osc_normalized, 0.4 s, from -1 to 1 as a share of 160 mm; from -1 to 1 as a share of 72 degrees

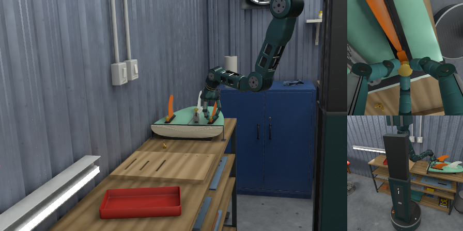R 434 -298 117, 0 0 -100, -58 81 0, 20, tips 0 -18 151, 15 9 152, -17 10 152. Base. Camera 202 1680 587, 21 -95 -22, -98 -20 -4

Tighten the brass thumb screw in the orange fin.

[0.003, 0.005, -0.002, 0.002, -0.002, -0.570, 0.94, 0.000, 0.010, -0.008, -0.018, -0.009, -0.010, 0.013, -0.013, -0.013, 0.000, 0.000, 0.000]
